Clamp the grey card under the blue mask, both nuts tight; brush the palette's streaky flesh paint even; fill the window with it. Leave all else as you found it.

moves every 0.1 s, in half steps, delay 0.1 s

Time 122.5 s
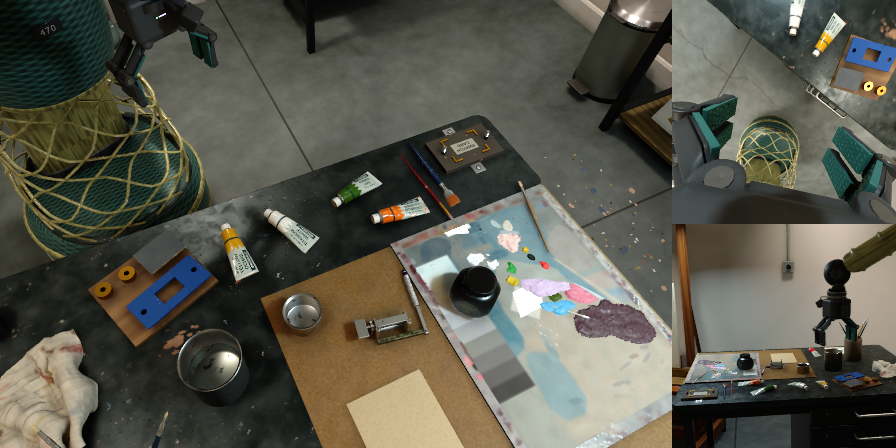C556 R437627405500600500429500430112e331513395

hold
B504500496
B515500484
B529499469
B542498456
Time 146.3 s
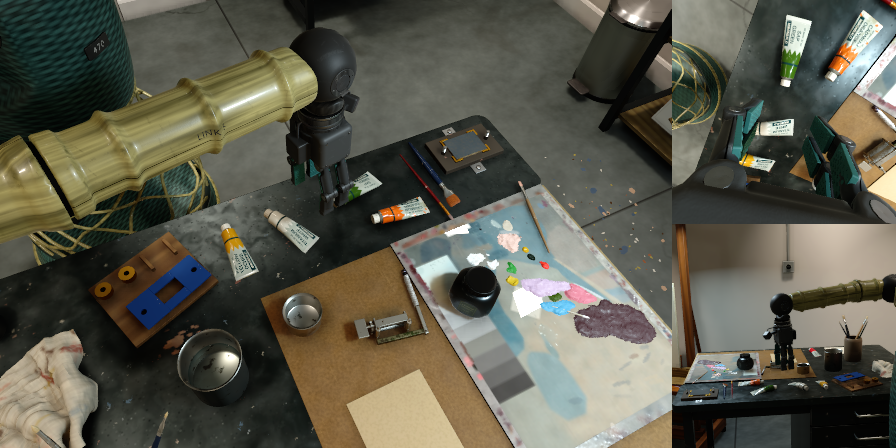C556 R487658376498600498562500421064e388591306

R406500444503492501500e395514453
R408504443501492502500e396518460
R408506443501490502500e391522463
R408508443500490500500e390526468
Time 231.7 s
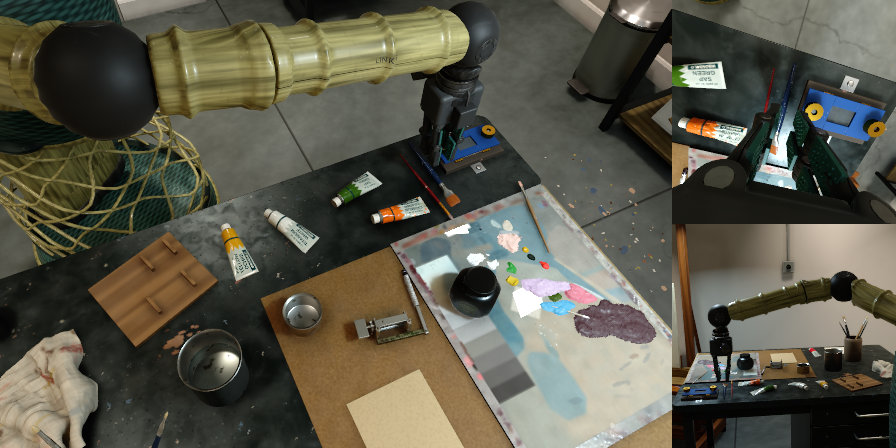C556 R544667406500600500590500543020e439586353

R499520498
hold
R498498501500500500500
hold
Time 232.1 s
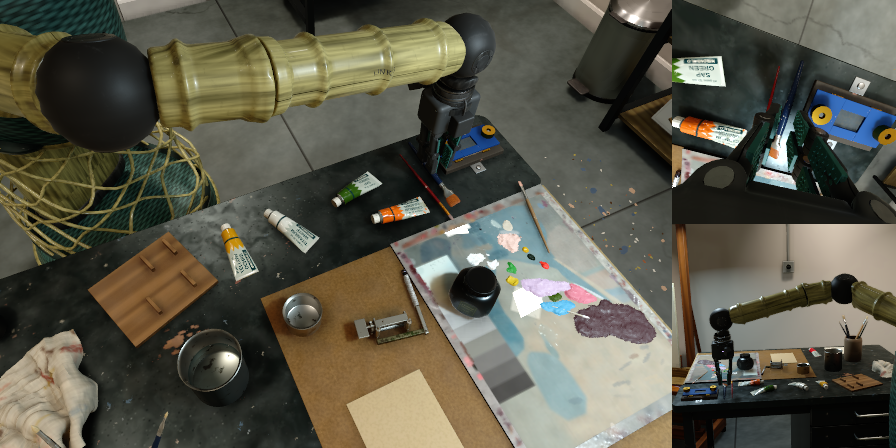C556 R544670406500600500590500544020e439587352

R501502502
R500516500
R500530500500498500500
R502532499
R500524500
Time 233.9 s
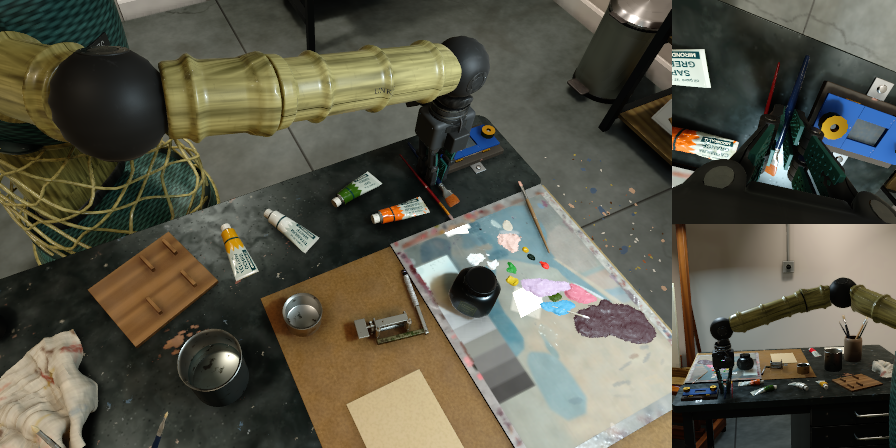C556 R544679406500600500589500545010e440590352

R508442493506512499500
R516450488512522497500
R522468482519528496500
R524484481519530496500
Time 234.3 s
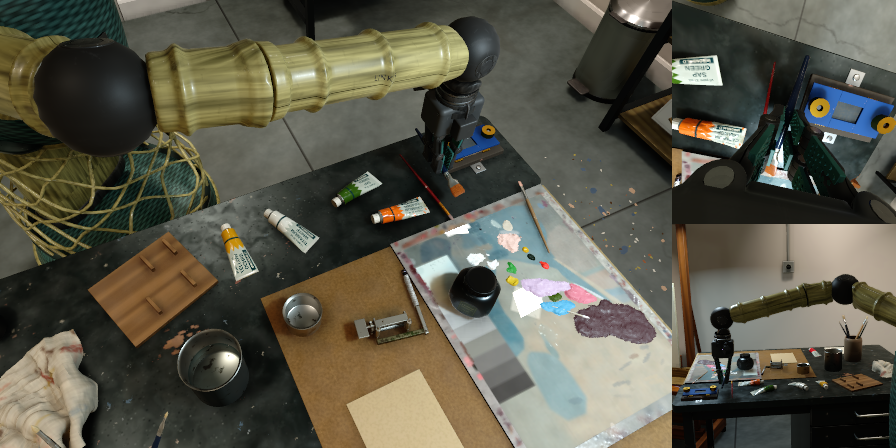C556 R546668404501600505593497537010e439588351

R525492480519530496500
R526492482520530495500e487520475
R525492480519530493500e485522472
R526494477518532491500e484516473
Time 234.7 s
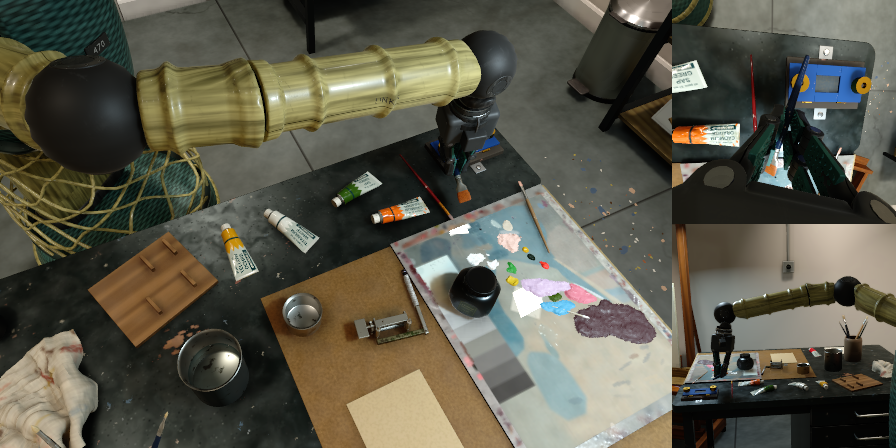C556 R552665400508598520599490511010e436592345

R525492480517532490500e481512472
R525490480516532488500
R525492480516532488500
R525494480515532486500
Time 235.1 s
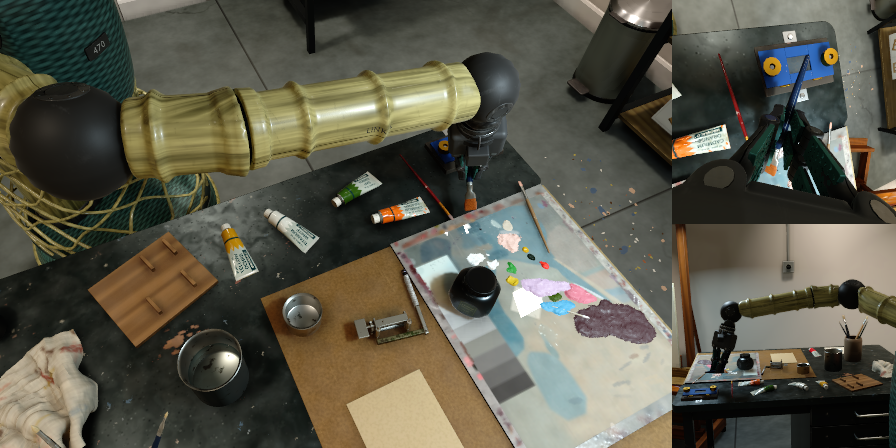C556 R558664395521593528597482485010e432594340

R525492480514530485500
R525490480514530485500
R524490478512532486500
R527492479511532484500e481498481
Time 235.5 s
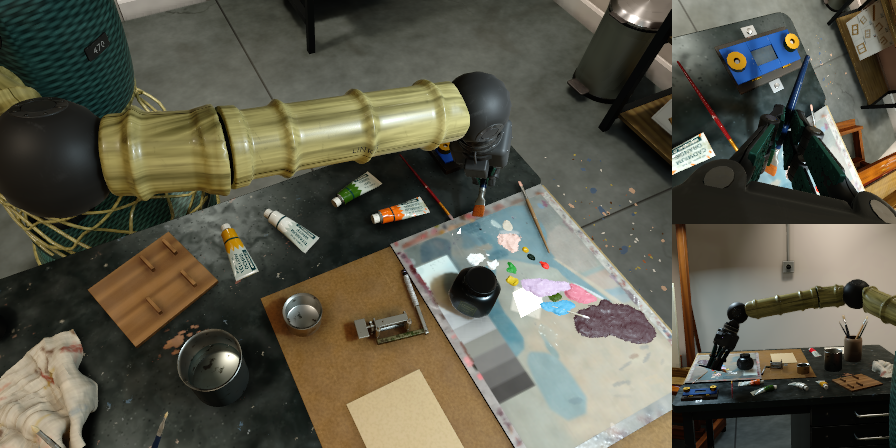C556 R564662390538587531589475460010e428593335

R527490479510530482500
R526492477510530482500
R526490477510532482500
R525492480508532481500
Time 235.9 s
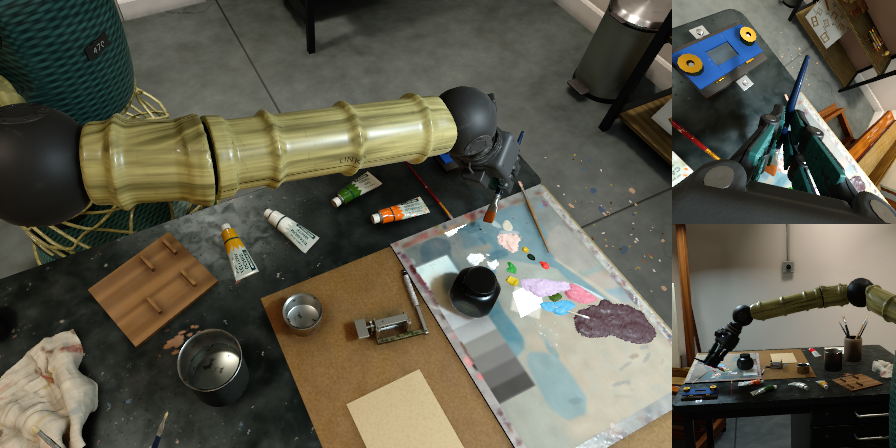C556 R570660385556578527573469439010e425590333

R525492480506532483500
R525490480505530481500e502446527
R522492482501528483500e508438540
R519494481501526486500e515428556
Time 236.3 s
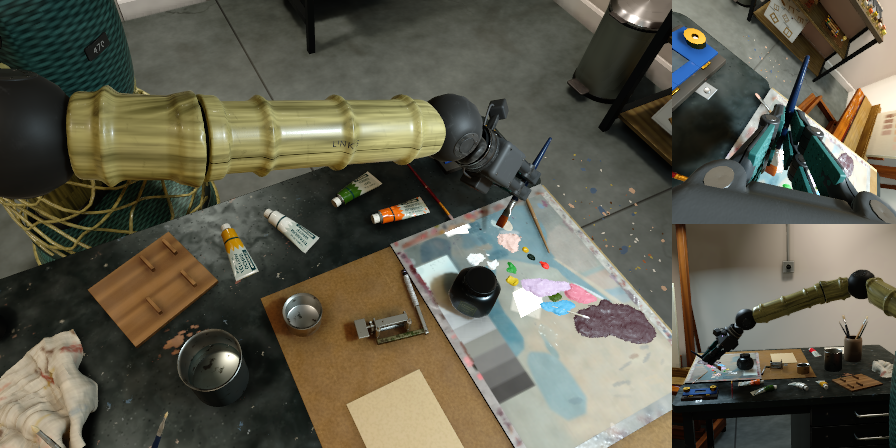C556 R575659381571568516552464423010e426580338

R517494483499524487500e515442552
R517492485499522487500e512478528
R517496483502524487500e508508505
R519494481501524486500
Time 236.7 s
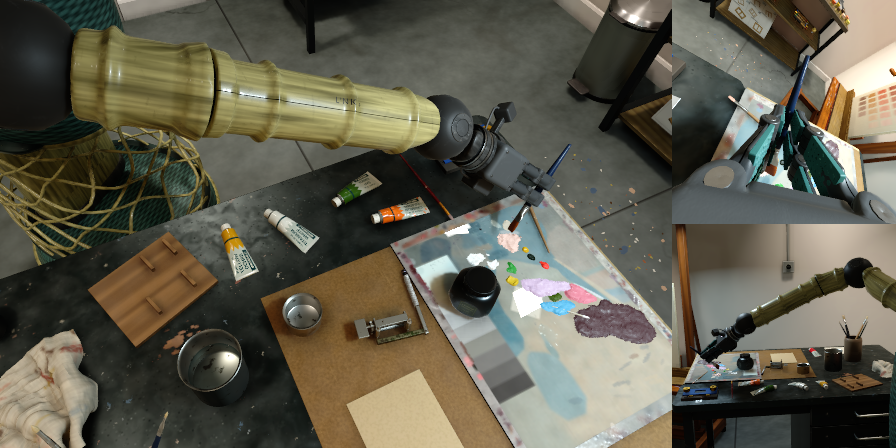C556 R579657377580561503534460415010e428573345

R520494483500526484500
R519504484500524484500
R513522490501514490500
R505528497
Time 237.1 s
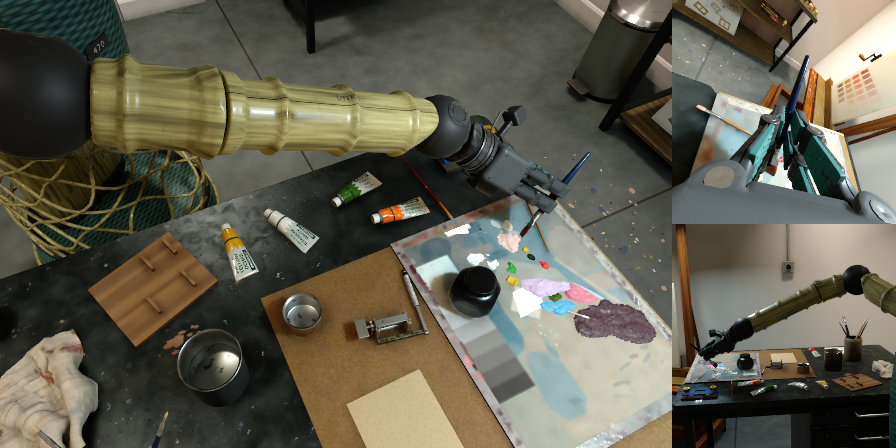C556 R583658374585552489515457411010e430583342

R499516498499502498500
hold
R498498501500500500500
hold
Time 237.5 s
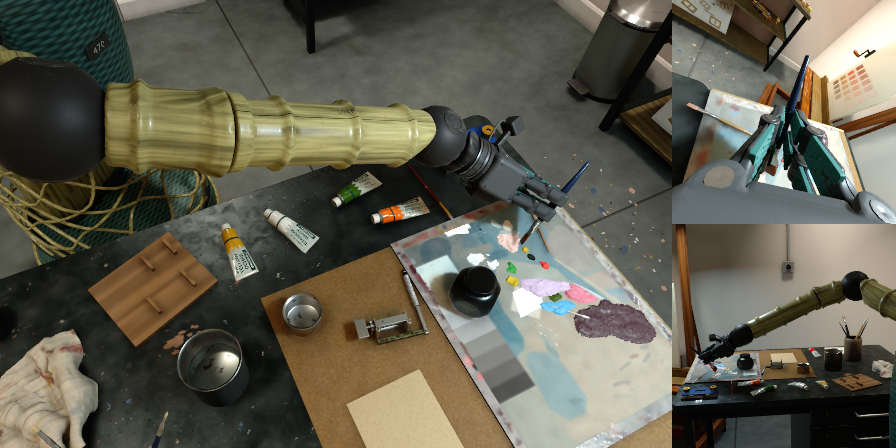C556 R583661373585551488513457411010e430585341

R501504506
R503510517
R502512520
R502510511
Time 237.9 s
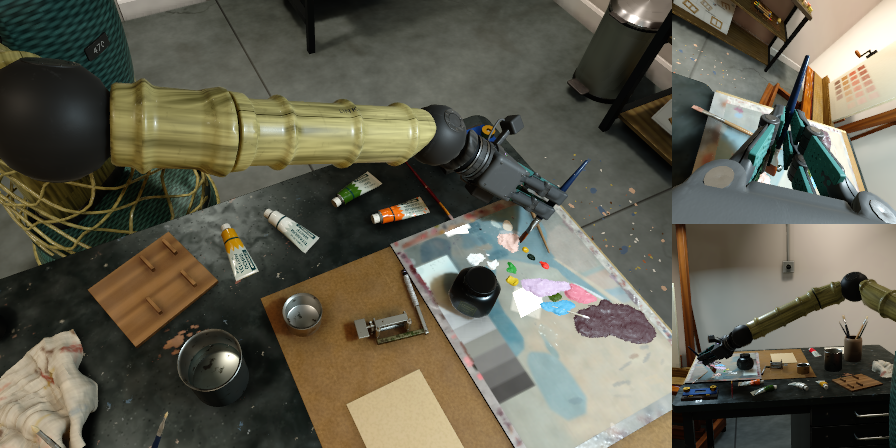C556 R584663376585551488513457411010e432586342

R494506501
R477504497
R464500494
R459498490
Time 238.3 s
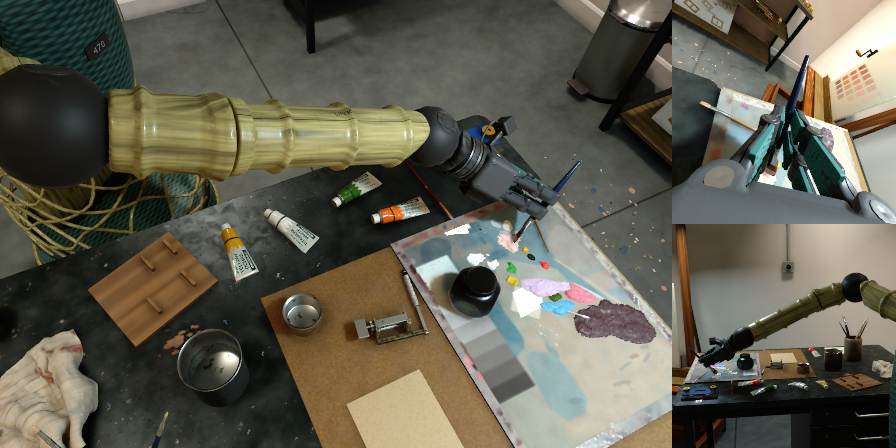C556 R581664376585551488513457411010e430587340

R470498492
R486500497
hold
hold
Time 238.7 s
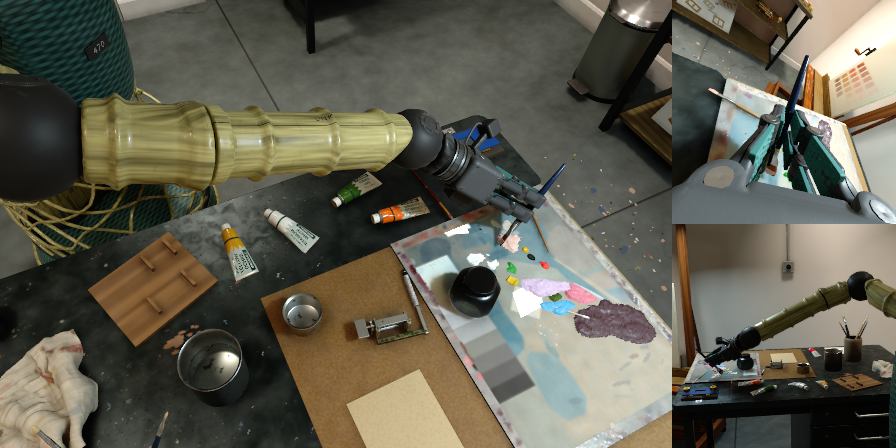C556 R575664374585551488513457411010e426586336

R498500501
R504498500
R520492498
R530492496
R534496494
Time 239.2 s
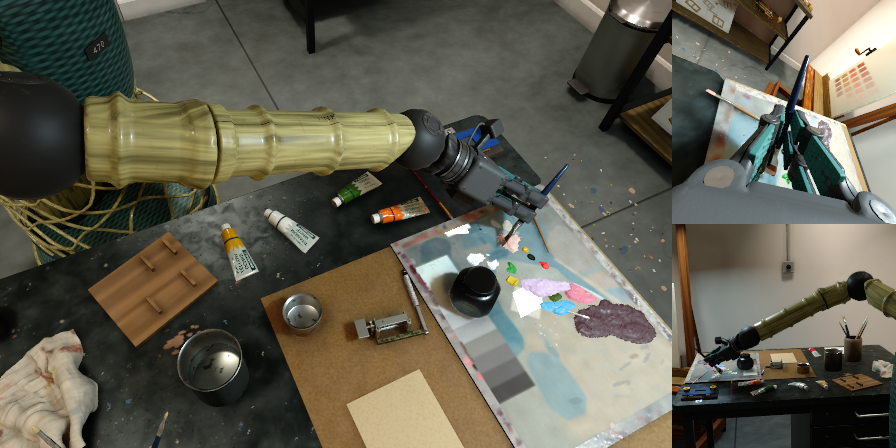C556 R578663374585551488513457411010e428585338

R526502493
R513508499
R495506499
R474502495
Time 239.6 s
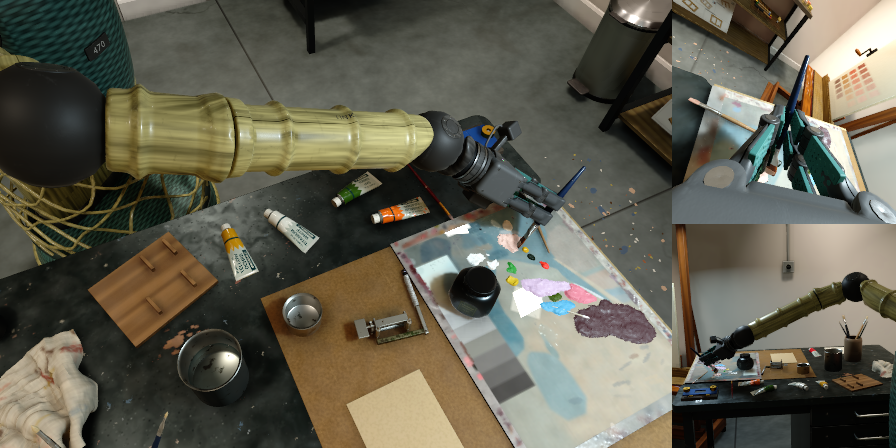C556 R582664373585551488513457411010e430587340

R472496491
R493490492
R511490496
R518498499
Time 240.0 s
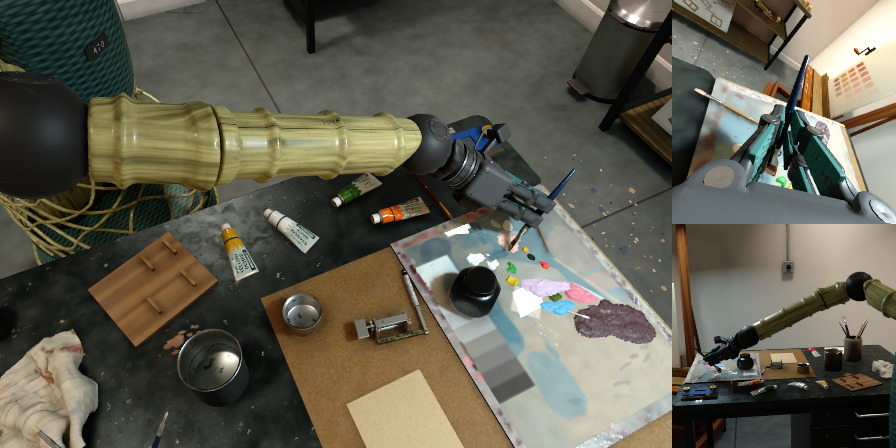C556 R579663372585551488513457411010e427586337

R514504496
R508508498
R496506505
R481502511
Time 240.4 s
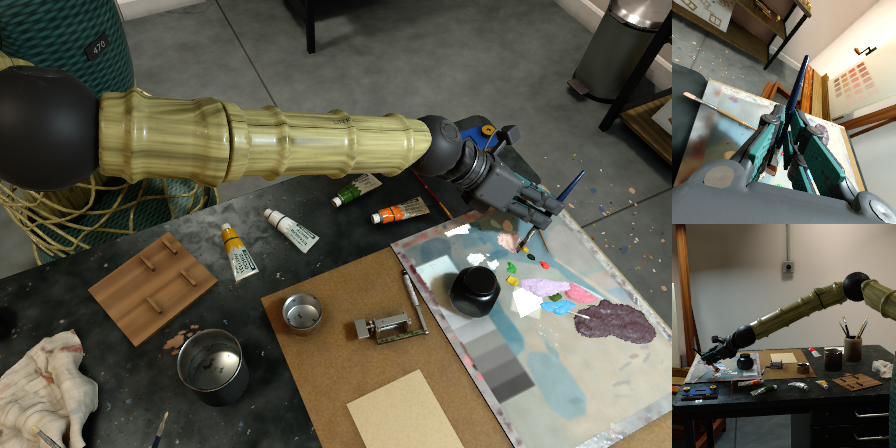C556 R582664371585551488513457411010e429587339

R473500514
R472500515
R483496510
R506490499
